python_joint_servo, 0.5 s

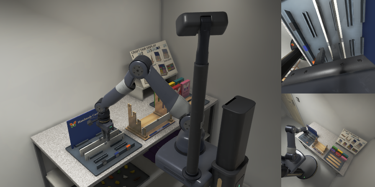R joints -28 50 82 0 48 -62, 493 226 886, 0 -1 -100, 100 -1 0, 24. Torso joints 548. Base. Camera -537 931 1821, 64 -62 -46, -70 -71 -2
arm.servo_j([-0.483, 0.877, 1.435, -0.006, 0.833, -1.074])
arm.gripper.move(0.024)
torso.move(0.548)
base.move(0.000, 0.000, 0.000)

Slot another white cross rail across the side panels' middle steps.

arm.servo_j([-0.493, 0.905, 1.417, -0.002, 0.819, -1.066])
base.move(0.000, 0.000, -0.001)
